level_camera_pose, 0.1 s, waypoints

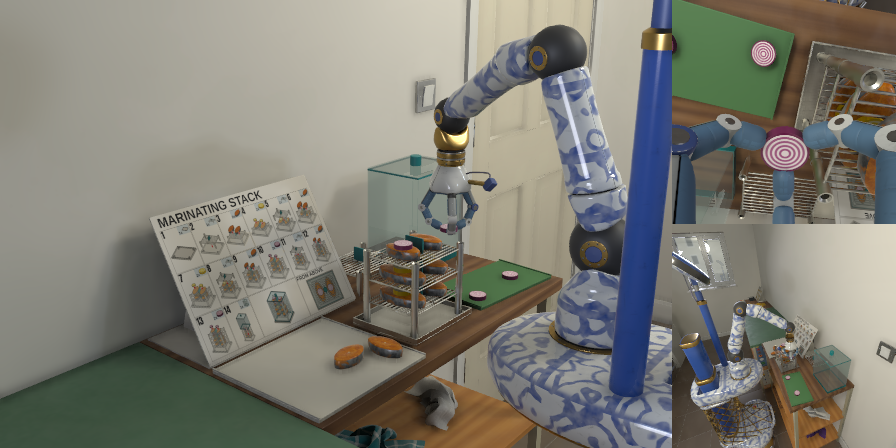R 237 541 1634, 1 100 0, -89 1 -46, 34, tips 0 -24 132, 22 12 132, -22 12 132. Base. Camera 704, 0 30 95, 100 1 0
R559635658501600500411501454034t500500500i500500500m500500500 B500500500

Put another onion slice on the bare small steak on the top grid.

R548628645501600500421500439019t500502499i497499499m503498499
